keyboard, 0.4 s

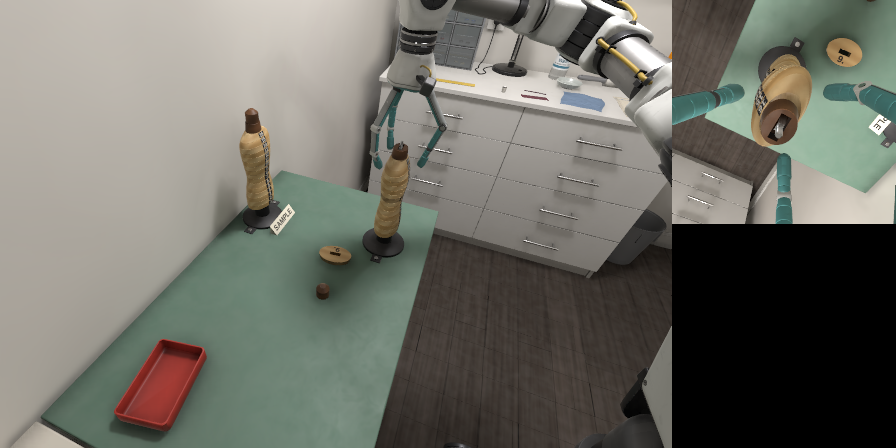R 143 362 643, 0 100 0, -93 0 37, 85, tips 0 -49 200, 42 24 200, -43 25 200. Base. Camera 604, 3 65 76, 100 -5 0

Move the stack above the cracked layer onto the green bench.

> f45
